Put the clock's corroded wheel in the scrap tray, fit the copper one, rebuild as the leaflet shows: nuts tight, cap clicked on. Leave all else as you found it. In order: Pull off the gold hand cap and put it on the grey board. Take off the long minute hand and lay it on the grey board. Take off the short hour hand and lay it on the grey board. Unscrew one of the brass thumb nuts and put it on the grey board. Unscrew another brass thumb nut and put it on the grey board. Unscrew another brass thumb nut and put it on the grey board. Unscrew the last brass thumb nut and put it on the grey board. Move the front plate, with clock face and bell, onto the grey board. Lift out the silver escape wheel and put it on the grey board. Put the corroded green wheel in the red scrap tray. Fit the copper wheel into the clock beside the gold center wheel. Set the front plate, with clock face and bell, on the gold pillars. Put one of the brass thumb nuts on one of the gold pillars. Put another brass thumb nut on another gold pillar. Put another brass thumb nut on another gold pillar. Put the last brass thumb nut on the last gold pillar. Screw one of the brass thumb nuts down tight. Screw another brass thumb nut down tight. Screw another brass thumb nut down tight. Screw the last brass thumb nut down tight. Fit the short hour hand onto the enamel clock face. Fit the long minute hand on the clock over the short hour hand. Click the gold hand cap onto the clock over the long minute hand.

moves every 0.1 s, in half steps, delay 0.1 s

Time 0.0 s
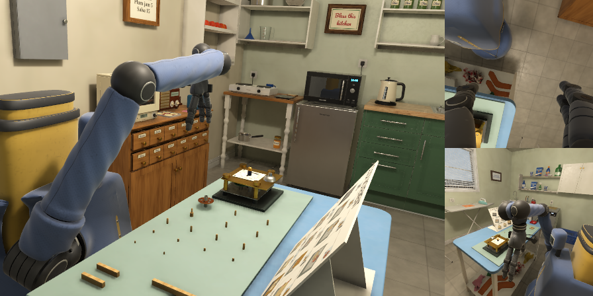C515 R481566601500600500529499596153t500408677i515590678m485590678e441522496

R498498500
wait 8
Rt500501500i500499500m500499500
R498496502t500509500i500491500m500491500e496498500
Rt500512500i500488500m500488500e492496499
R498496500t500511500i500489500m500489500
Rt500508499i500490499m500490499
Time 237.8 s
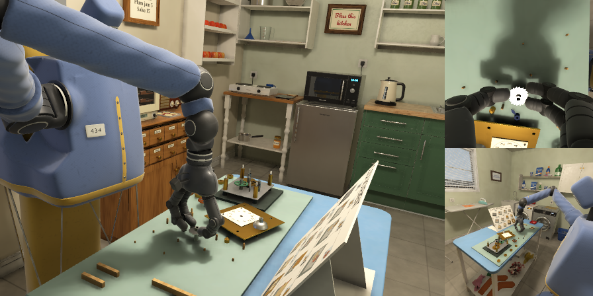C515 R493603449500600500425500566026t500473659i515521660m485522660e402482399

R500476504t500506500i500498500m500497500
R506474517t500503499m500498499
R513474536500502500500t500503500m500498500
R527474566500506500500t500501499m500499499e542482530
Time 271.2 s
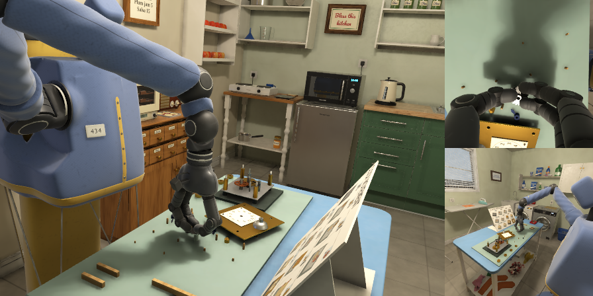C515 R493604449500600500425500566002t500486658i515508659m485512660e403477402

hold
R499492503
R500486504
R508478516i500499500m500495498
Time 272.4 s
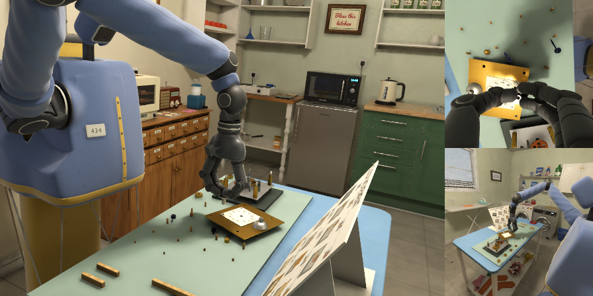C515 R513590485500600499425500566001t500486659i515508659m485512661e429467425

R559474612e574492572
R555476607e569496572
R550480594e558500565
R542484578502498499500
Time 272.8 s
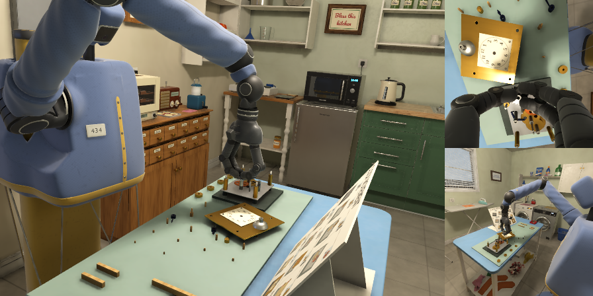C515 R525585508499600499425500566001t500486659i515508659m485512661e443464442

R531490563
R521496544
R513500525
R505500511
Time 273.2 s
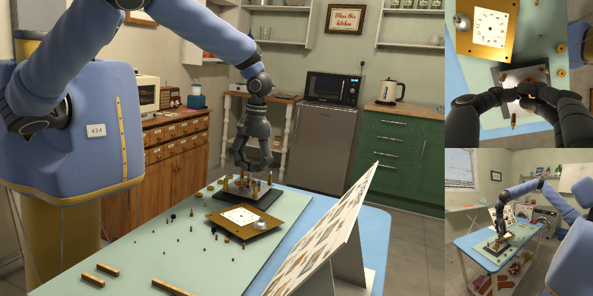C515 R530584518499600500424500565001t500486659i515508659m485512661e450465449

hold
R499498503
hold
hold
hold
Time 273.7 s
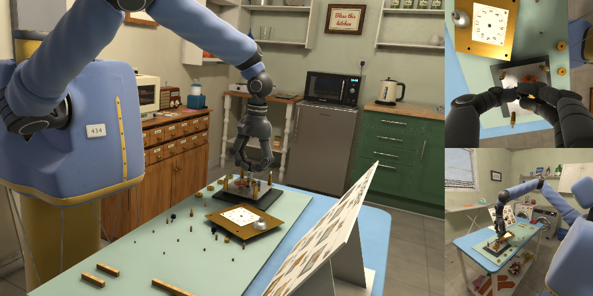C515 R531584518500600500424500565001t500486659i515508659m485512661e450465449

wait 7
R498504501
R497508499
R498510501
R499510503
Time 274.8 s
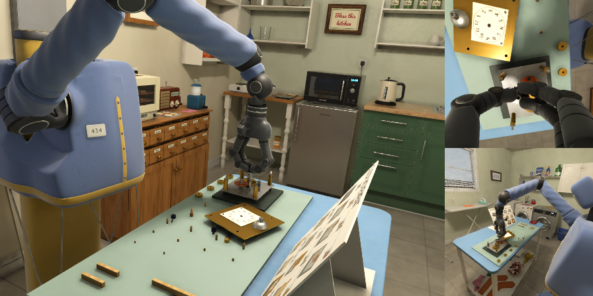C515 R530585518500600500424500565001t500486659i515508659m485512661e450466448

R499510503
R499508503
R499508503t500502499m500495497
R499508503
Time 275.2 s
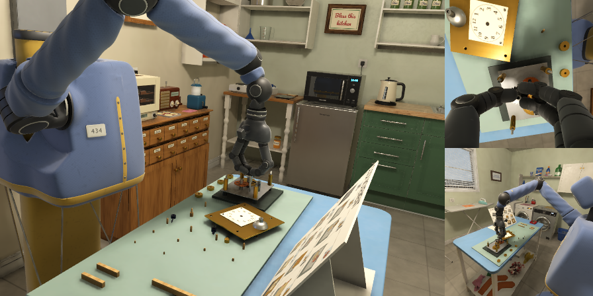C515 R530588518500600500424500565001t500486659i515508659m485512661e451468448

R498506501
hold
hold
hold
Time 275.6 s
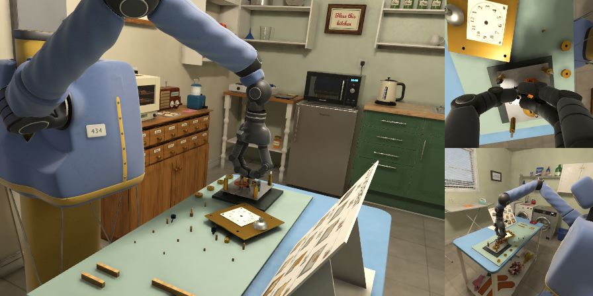C515 R530589517500600500424500565001t500486659i515508659m485511661e451468447

R500508504
R500520504e510508505
R500526504e512512504
R500522504499500498500e513516499
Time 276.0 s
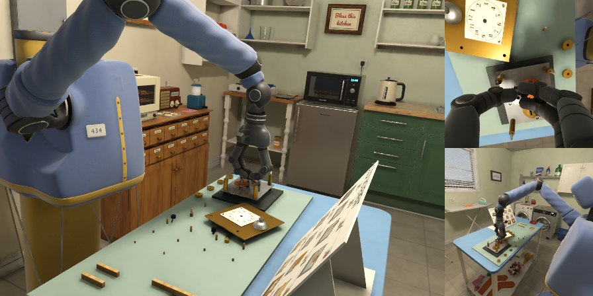C515 R530593518500600500424500565001t500486659i515508659m485511661e453469448

R500518504
R499510503
R499504503
hold
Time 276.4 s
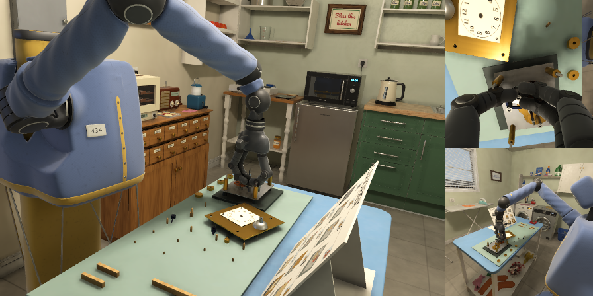C515 R531596518500600500424500565001t500486659i515508659m485511660e454471447

hold
Rt500501500m500497499
Rt500500501m500499500
Rt500498500i500502500m500502500
Rt500497500i500503500m500503500
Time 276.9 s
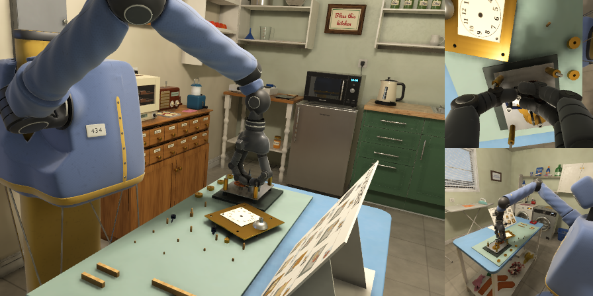C515 R531596518500600500424500565002t500485659i515508659m485512661e454471447

Rt500495500i500505500m500505500
Rt500494500i500509501m500507500
Ri500508501
Ri500506501
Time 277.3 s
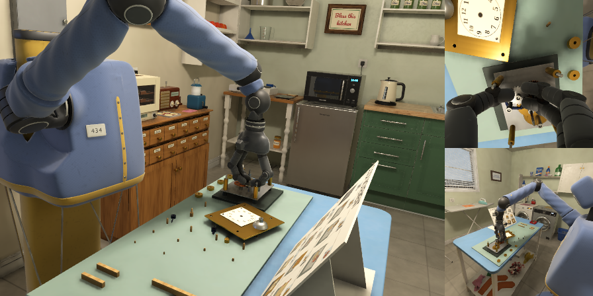C515 R531596518500600500424500565013t500480659i515514660m485517660e454471447

Rt500499499i500503500
hold
R499494503t500501500
R499490503
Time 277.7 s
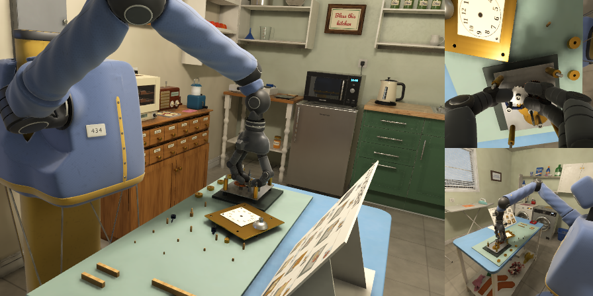C515 R531596518500600500424500565018t500479658i515518660m485519660e454471447

R499480503
R499470503
R499460503
R500452500
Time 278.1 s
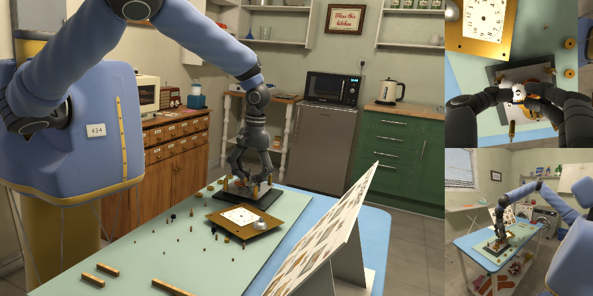C515 R531592518500600500424500565017t500479659i515519660m485519660e453469448

R500454500
R499466503e490482511
R500480504
hold
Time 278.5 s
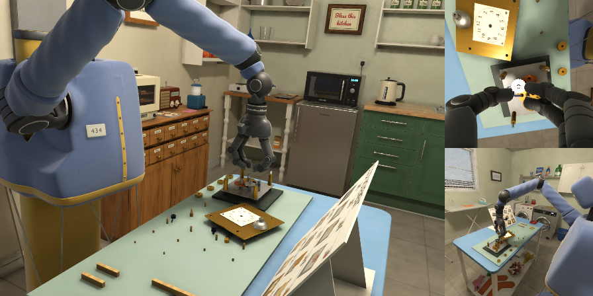C515 R531583518500600500424500565017t500479659i515519660m485519660e449464449

hold
hold
Rt500496503i500505503m500504503
Rt500473512i500527513m500526512
Rt500437513i500564515m500563514
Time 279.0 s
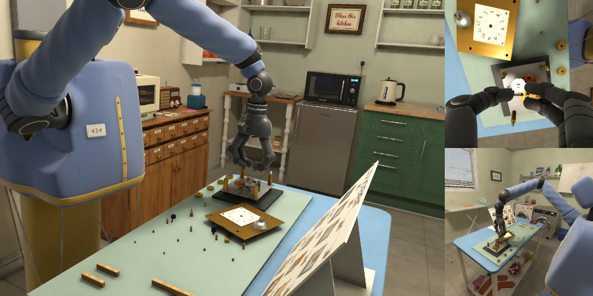C515 R531583518500600500424500565018t500479659i515519660m485520661e449464449

Rt500415498i500581503m500581502
Rt500428485i500572488m500572488
Rt500458483i500542484m500543484
Ri500520489m500520489
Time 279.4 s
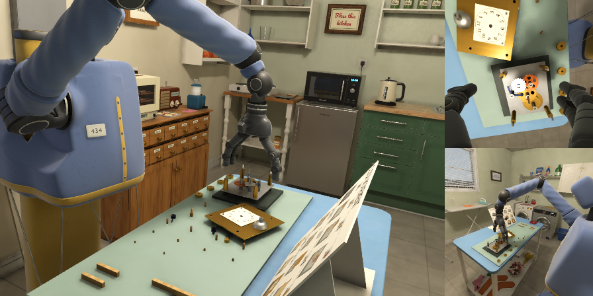C515 R531583518500600500424500565153t500397666i515599671m485599671e449464449

hold
hold
R498490494500486500500t500509509i500490506m500490506
R498482485500468500500t500513511i500487508m500487508
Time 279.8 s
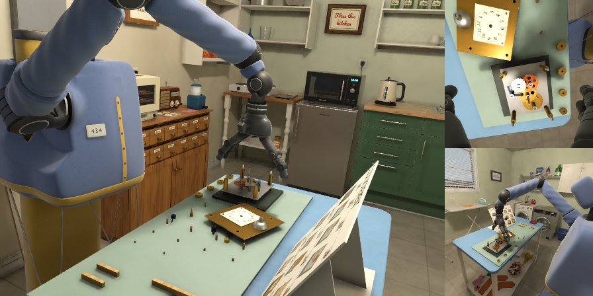C515 R531583518500600500423500564153t500381657i515618661m485618660e448464449

R495482473500444500500t500514511m500488508
R493486459498424501500t500515510i500491506m500490507e469470500
R492490453500412500500t500512508i500487508m500488508e467468500
R493492452500410500500t500502501i500497501m500498501e467472497
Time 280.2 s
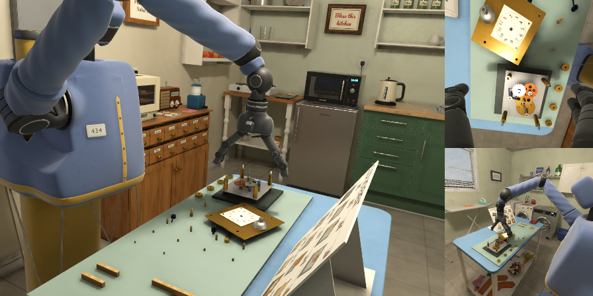C515 R530580510500600500402500522153t500398670i515604669m485604670e442457449

R493496452500410500500t500512505i500489505m500489505e470476498
R493500452500406500500t500502502i500498502m500496503e471476499
R493502452500408500500t500500501i500500501m500498502e475478502
R493502452500408500500t500498500i500501501m500499501e476478503
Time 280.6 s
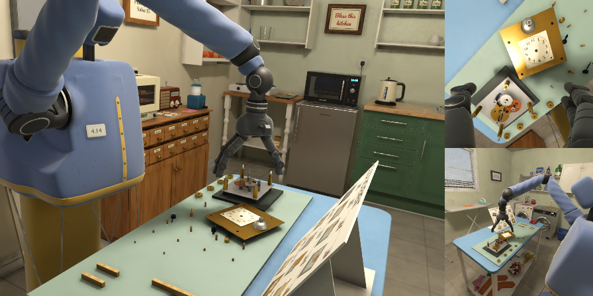C515 R529580501500600500407500462153t500406675i515596674m485595674e436453449

R493506452500408500500t500503501i500499501m500498501e479480504
R493508452500408500500t500517506i500487505m500487505e480482506
R493512455500408500500t500500499i500497502m500499501e483484506
R493514455500408500500t500505502i500495502m500497501e486486509
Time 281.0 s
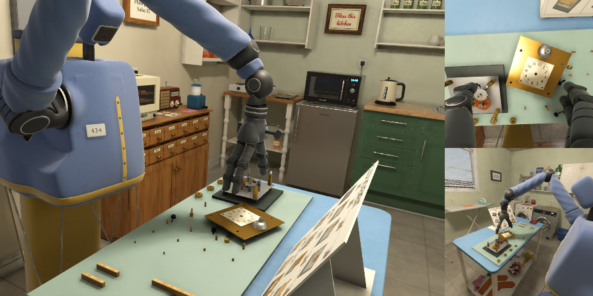C515 R527582488500600500462500408153t500412678i515591677m485590678e430447451

R494518457500410500500t500491497i500504499m500505498e492488510
R496522460502408499500e497490511
R496530467502410499500
R496534474500416500500
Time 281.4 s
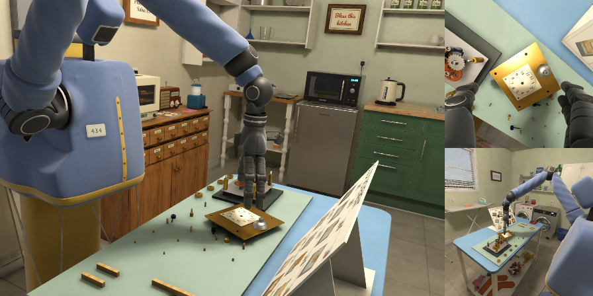C515 R526587478500600501530501405153t500406675i515594676m485593676e429444453

R496528486500436500500e513512499
R498518497499458498500e511520479
R498508501499480498500e506518480
hold
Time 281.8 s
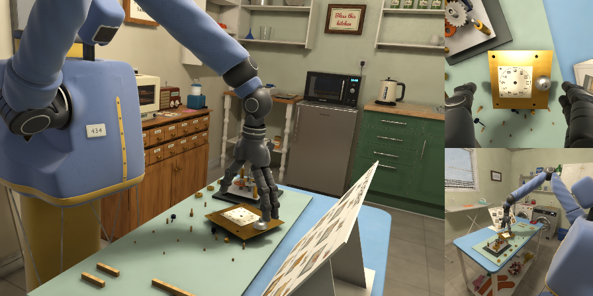C515 R526593475500600501567500426153t500405675i515594676m485593676e431446452

R499496503500500500500
hold
hold
hold
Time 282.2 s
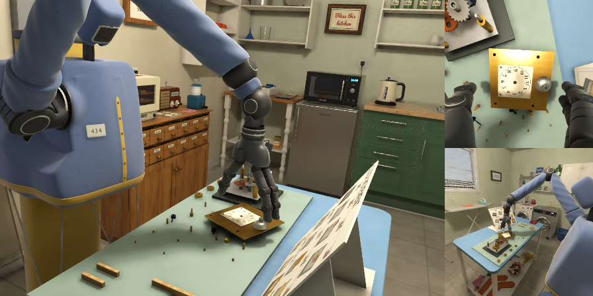C515 R525593475500600501567501426153t500405675i515594676m485593676e430446451

R500508504497500499500
R500516504496498498500
R502524503496498498500
R502528503
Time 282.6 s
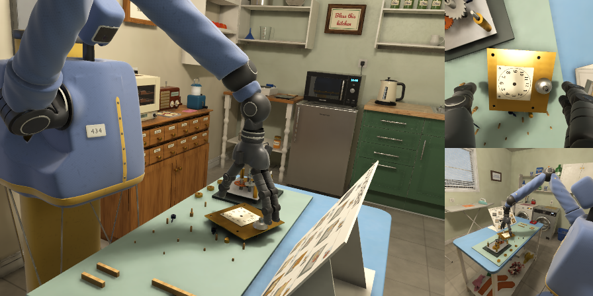C515 R526596476501600499568498427153t500405675i515594676m485593676e432448452

R500534504
R499538503
R498532501
R498524501
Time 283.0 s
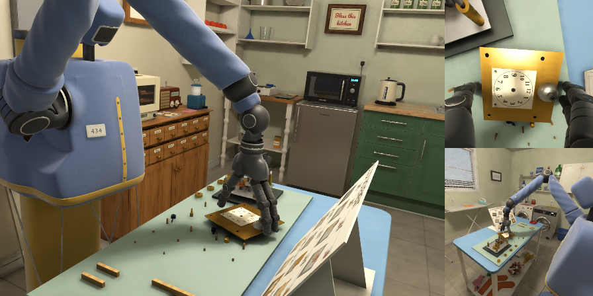C515 R526603476501600499568498427153t500405675i515594676m485593676e436451451

R499512503
hold
hold
Rt500508502i500495502m500498502
Ri500487502m500490502
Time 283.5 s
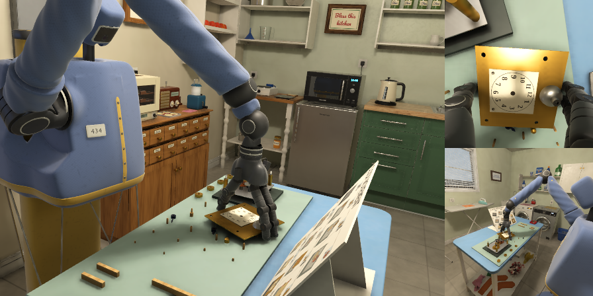C515 R526606476501600499568498427153t500406675i515593677m485594676e437453450

Rt500507501m500489502
Rt500505500i500499500m500493500
Rt500506503i500497502m500497502
Rt500522507i500485505m500487505
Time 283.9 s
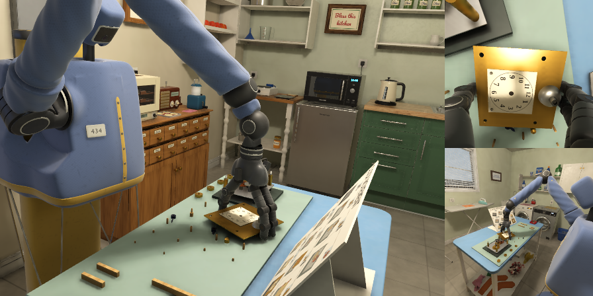C515 R526606476501600499568499427153t500411676i515587678m485586677e437453450

Rt500536508i500471506m500474507
Rt500541507i500468506m500469507
Rt500541506m500469506
Ri500469505
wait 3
R499498503
R499494503
R499492503
R499488503
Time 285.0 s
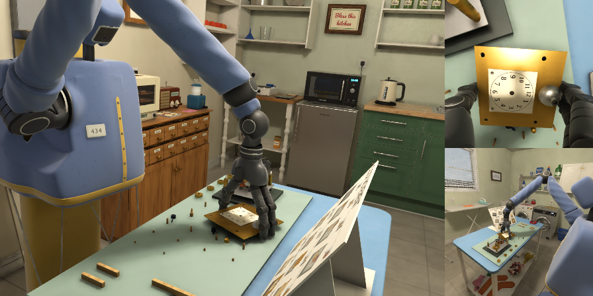C515 R526606476501600499568499427149t500413677i515584679m485585679e437453450

R499484503
hold
hold
hold
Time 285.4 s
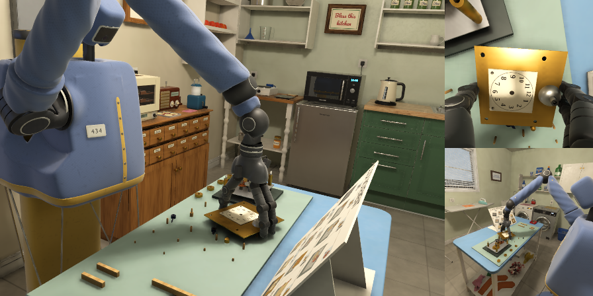C515 R526604476501600499568498427149t500413677i515584679m485585679e436452450

hold
hold
R501488502501500502500
R501480502
R499460506501498502500
